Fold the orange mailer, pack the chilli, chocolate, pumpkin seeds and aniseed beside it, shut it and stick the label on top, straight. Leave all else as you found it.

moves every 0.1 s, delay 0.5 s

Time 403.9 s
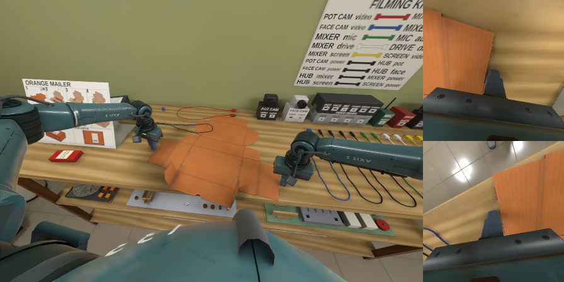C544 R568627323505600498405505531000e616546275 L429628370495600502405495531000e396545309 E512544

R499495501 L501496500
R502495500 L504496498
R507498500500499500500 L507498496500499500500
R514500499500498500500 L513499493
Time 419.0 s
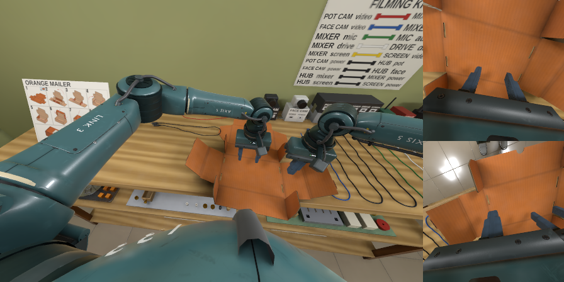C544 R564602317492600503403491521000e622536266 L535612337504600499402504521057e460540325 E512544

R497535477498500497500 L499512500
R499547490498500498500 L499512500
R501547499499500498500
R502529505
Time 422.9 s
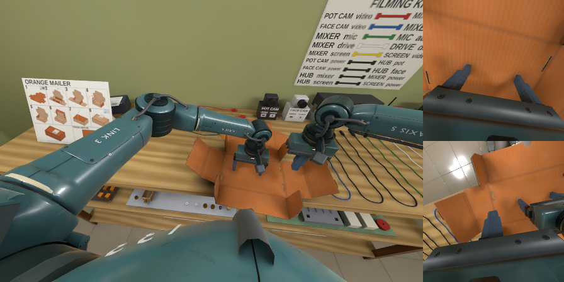C544 R568599323500600500402500521000e620534269 L537627336501600500402501522095e466549323 E512544

R511510455
R506526470499499500500e509507480
R500539486
R489529498
R480511504
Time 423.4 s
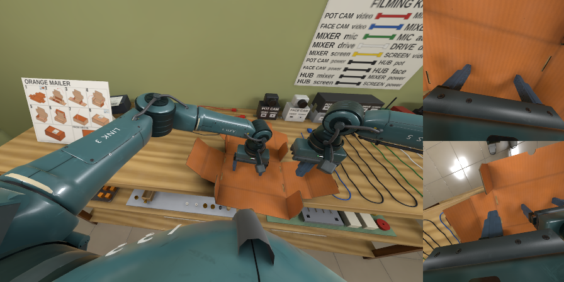C544 R571600312500600501402500521000e627535258 L537627336501600500402501522095e466549323 E512544

R478501506
R481501505
R489501504
R498501500
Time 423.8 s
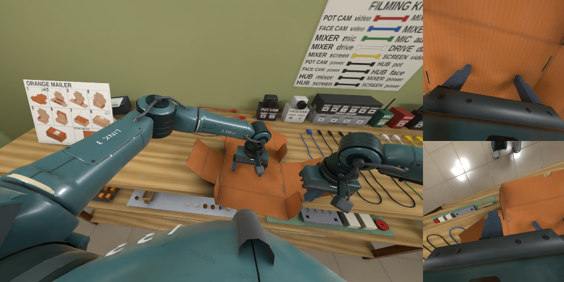C544 R572613300500600500402500521000e628541255 L537629336501600500402501522095e466550323 E512544

R512502489
R520505476
R513508467
R499512466
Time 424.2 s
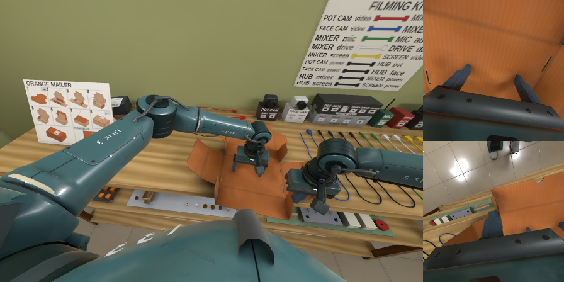C544 R564614302500600500402500521000e625541262 L537628336501600500402501522095e466550323 E512544

R487518477
R481521490e494508518
R486514498
hold
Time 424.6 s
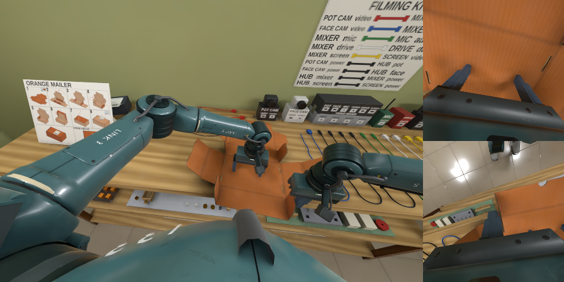C544 R568615297500600500402500521000e628541256 L537628336501600500402501522095e466550323 E512544

hold
hold
R501501503
R501502506
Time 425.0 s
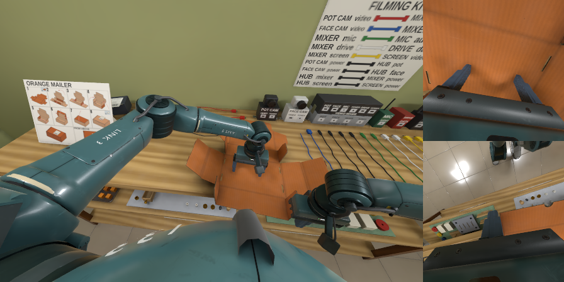C544 R564621286500600500402500521000e628544255 L537628336501600500402501522095e466549323 E512544

R502500507
R502498507
R502493508
R502488509
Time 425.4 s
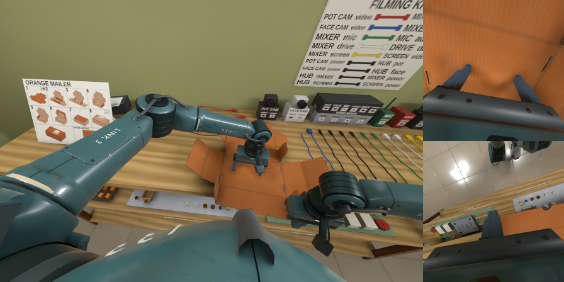C544 R562622286500600500402500521000e628544256 L537627336501600500402501522095e466549323 E512544

R503484510
R504483513
R504483518
R505484522
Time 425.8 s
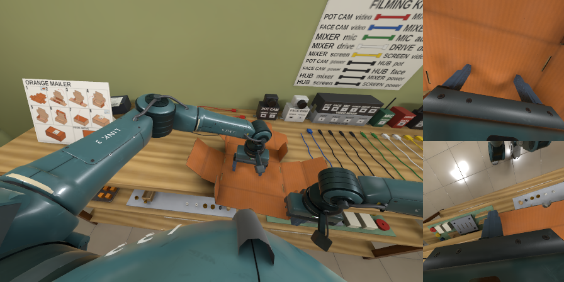C544 R563621288500600500402500521000e627544257 L537627336501600500402501522095e466549323 E512544

R506487526
R508490530
R508495532 L499512499
R508499533
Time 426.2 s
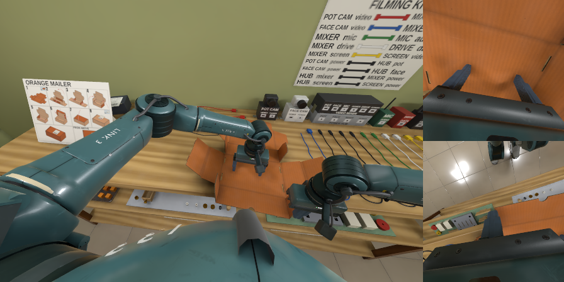C544 R563615292500600499402500520000e627541257 L537627336501600500402501522095e466549323 E512544

R508505533e493498513
R508509531e493499513
R507513527
R506514522
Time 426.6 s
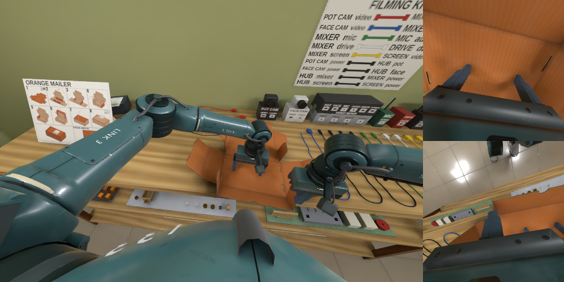C544 R565608300500600499402500520000e626538260 L537627336502600500402501522095e466549323 E512544

R504511514
R503507507
R502498503
R502487502
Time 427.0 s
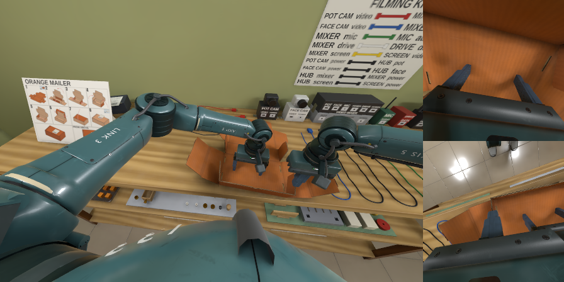C544 R568607313500600500402500520000e623537265 L537627336501600500402501522095e466549323 E512544

R503478510
R504477518
R504487514
R502497506
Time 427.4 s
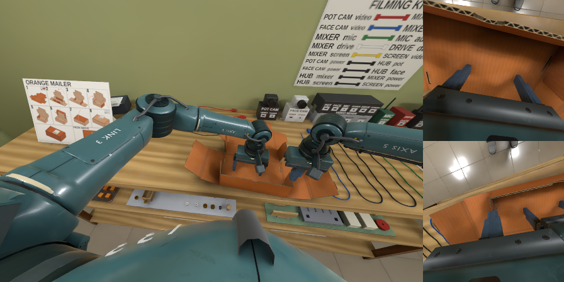C544 R569609319500600499402500520000e622538268 L537627336501600500402501522095e466549323 E512544

hold
R501501501
R502501505
R506501523501500500500
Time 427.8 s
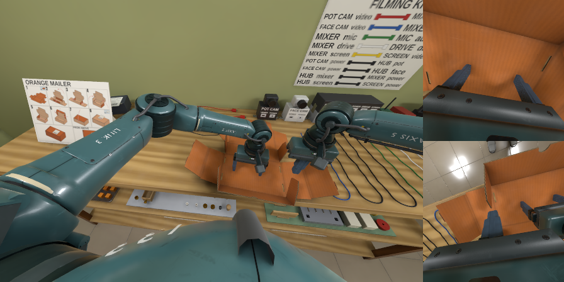C544 R570601322500600500402500520000e621535268 L537627336501600500402501522095e466549323 E512544

R509501543502500499500
R511501552502500499500
R512501553502499499500e477501527
R512501553502499499500e474500527
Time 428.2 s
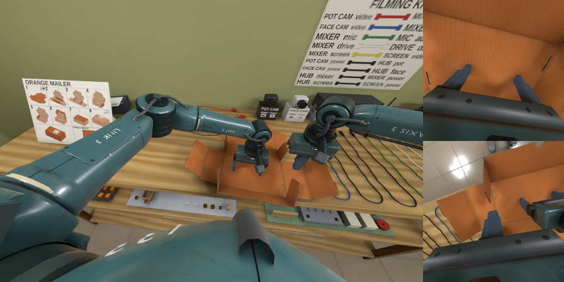C544 R570600324500600500402500520000e620535269 L537627336501600500402501522095e466549323 E512544

R512501553503500500500
R512502554503500500500
R511506552503500499500
R508522539503500499500
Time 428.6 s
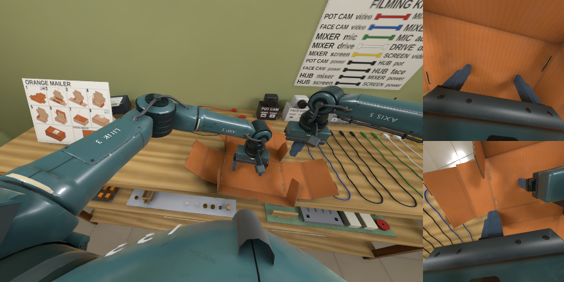C544 R574600341501600502402500520000e615536276 L537627336501600500402501522095e466549323 E512544

R506539525503500499500
R504550513503499499500
R502550505503499499500
R500532497
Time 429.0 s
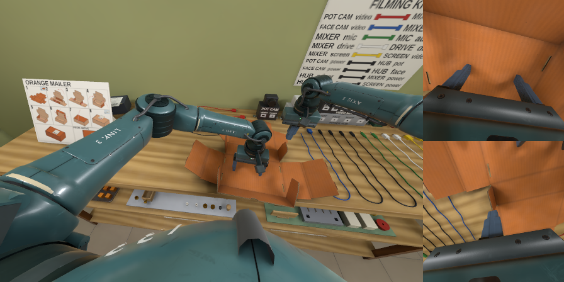C544 R578600366501600506402500520000e598539291 L537627336501600500402501522095e466549323 E512544

R499510493
R499495492
R499490494
R499487494
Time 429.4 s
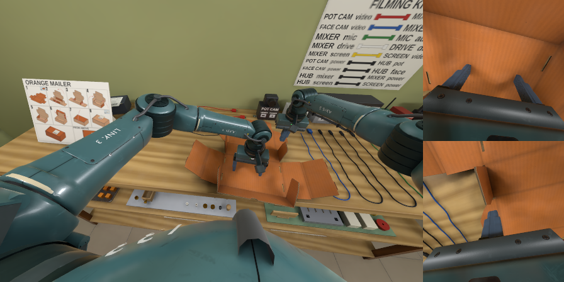C544 R580616372502600509402500519000e591546295 L537627336501600500402501522095e466549323 E512544

R499486492500500500500
R498485488500500500500
R497487484500500500500
R496489480500500500500
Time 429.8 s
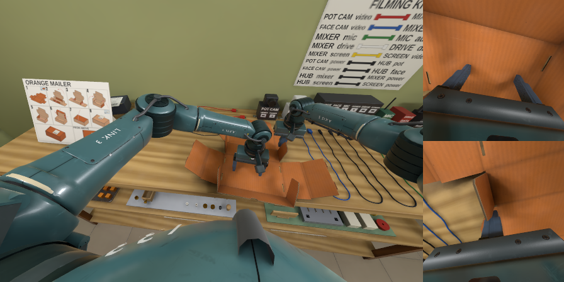C544 R579619369502599510402500519000e594549293 L537627336501600500402501522095e466549323 E512544

R495491477500500501500
R495494474500500501500
R495498474500500500500
R495502473499500500500e515493485
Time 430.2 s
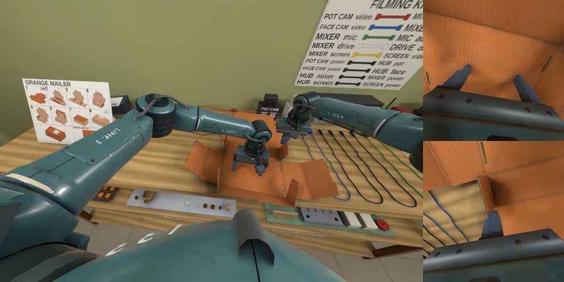C544 R578612366503599513402500519000e600544290 L537627335501600500402501522095e466549323 E512544

R495506472499500500500
R496511473499500500500
R496514476
R497516481
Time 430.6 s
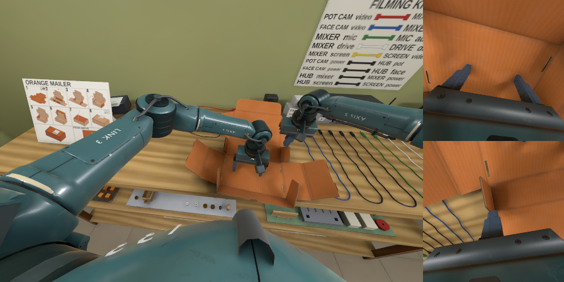C544 R577606357503599516402500519000e608540283 L537627335501600500403501522096e466549323 E512544

R499516485
R500516489
R500515492
R500510496
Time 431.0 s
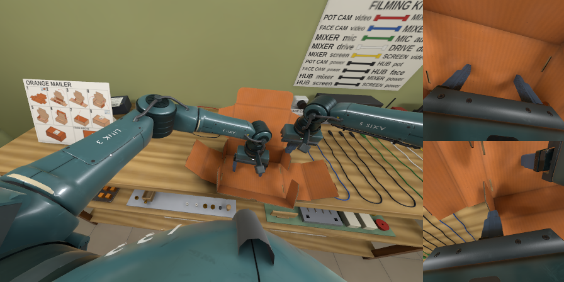C544 R574606347504598519402500519000e615538277 L537628336501600500403501522096e466549323 E512544

hold
hold
L499495500500497501466
L499478500501492500500
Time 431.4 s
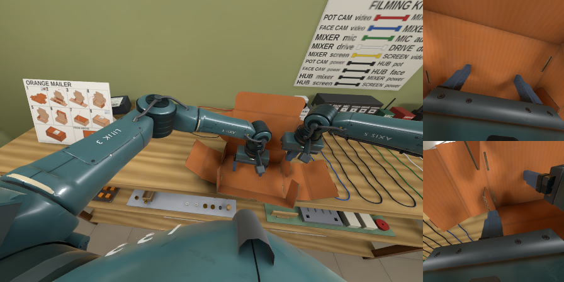C544 R573609341504598517402500519000e617538274 L537628336501600500403501522096e466549323 E512544

L498463501503480497500
L495459499504468494500
L489462496505463493500
L483466493505462493500
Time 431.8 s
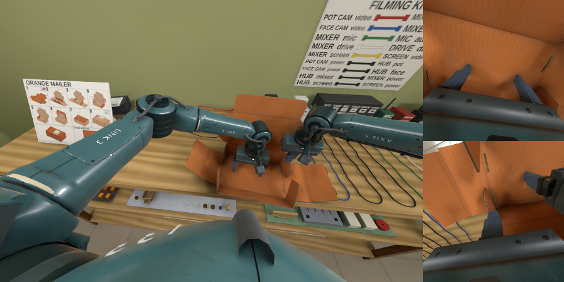C544 R573610340504598518402500519000e617539273 L537628335501600500402501522096e466549323 E512544

L476472490505462492500e468474502
L471478488504462492500e467477500
L468482486504462493500e469480498
L467484485504461493500
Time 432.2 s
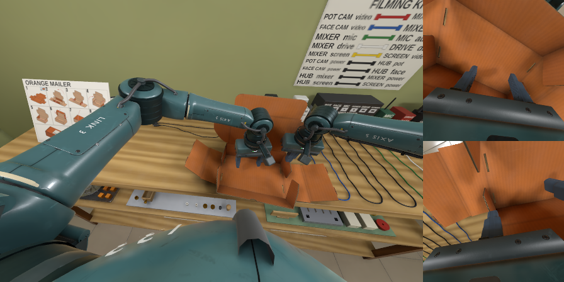C544 R573610340504598517402500519000e617539273 L535613334506600506401507487065e460541325 E512544

L466489483504461493500
L467497482504463493500
L475512485503473495500
L484524491502484497500
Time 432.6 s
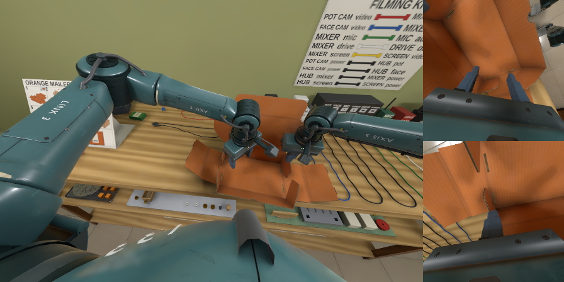C544 R573609340504598517402500519000e617538273 L523601329511598517424520438062e446530326 E512544

L493524499501492499500
L499518505499497500500
L502510509497500501500
L503504511495500502500
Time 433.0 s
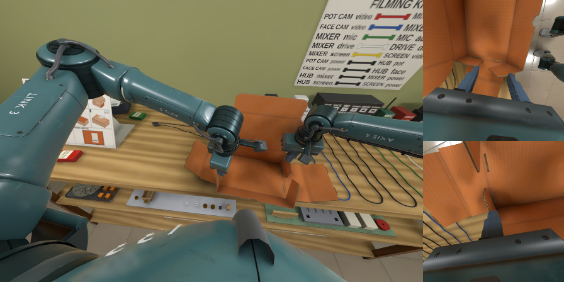C544 R573609340504598517402500519000e617538273 L509597322509595529470530410062e435524324 E512544

L504501515493500502500
L504502518492500502500
L504503519492500501500
L504505519492500501500
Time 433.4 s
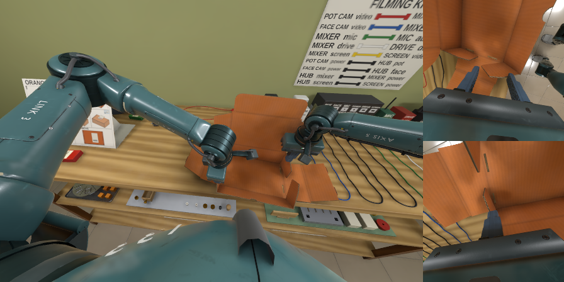C544 R573609340504598517402500519000e617538273 L506606321507595530480530407062e434530325 E512544

L504506519493500502500
L504508518493501502500e507504501
Re500500500 L505509518493501502500
L504511517493500502500
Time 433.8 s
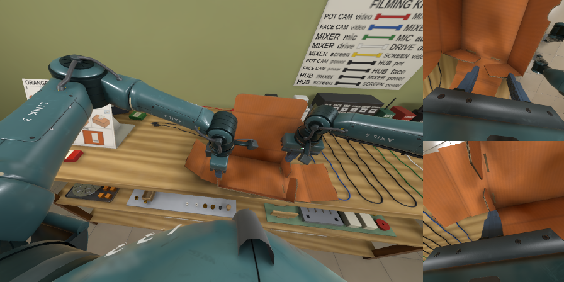C544 R573609340504598518402500519000e617538273 L508606328504598519479520404062e434531325 E512544

L504511515494500501500
L503510512496500500500
L502508509499500500500
hold
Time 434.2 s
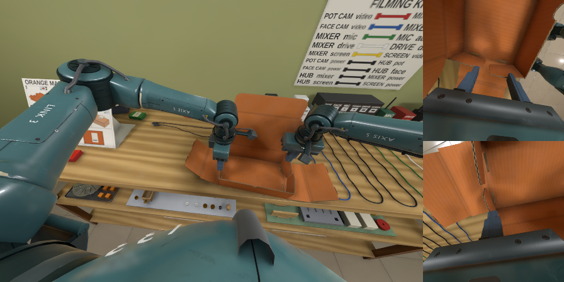C544 R573609340504598518402500519000e617538273 L509607335502600508479508403062e436532326 E512544

R500507500
hold
R502503500499500500540
R508483498499500500540
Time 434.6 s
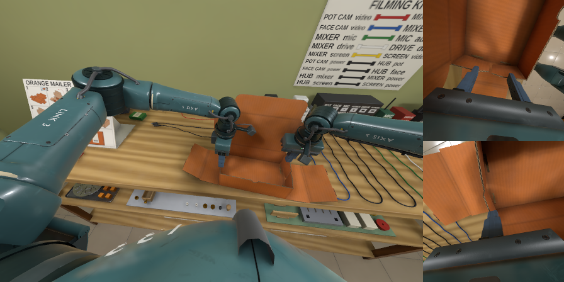C544 R573610340504598517402500519000e617538274 L511611340500600499479499402063e440536326 E512544

R519463495498501500540
R538468489497501500540
R554487482495501500540
R563499479494501500540
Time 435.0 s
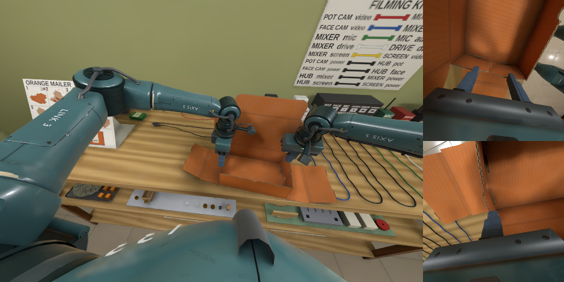C544 R573610340504598517402500519000e617538274 L511611340500600499479499402062e440536326 E512544

R564500480494501500540
R563500480494501499540
R561504480493501499535e508500478
R550522483494501499500
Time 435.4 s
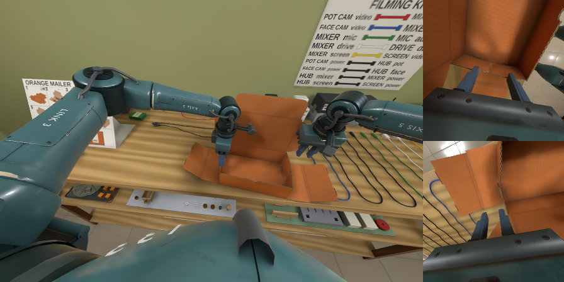C544 R585598335504599514402501520029e622534267 L511610340500600500479500402062e440536326 E512544

R536542488494501499500
R517558494
R503560499
R494539502
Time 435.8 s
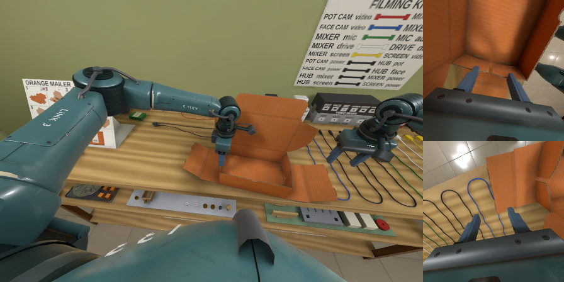C544 R615598325504600504402503521070e630535250 L511610341500600500479500402062e440536326 E512544

R489512504
R489490504
R490478504
R486471505
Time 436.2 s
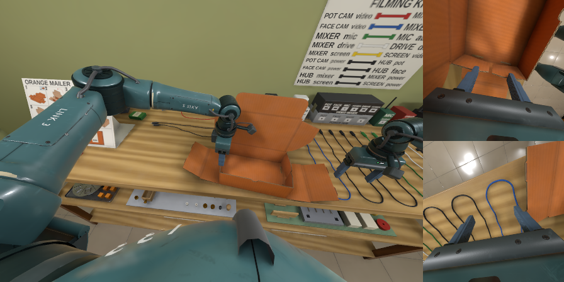C544 R624619322505600499403505522087e629541251 L511610340500600500479500402062e440536326 E512544

R482466506500500501500e499486502
R475465508500500502500e498485504
R467466509500500503500e496487509
R459470511500500504500e494489513
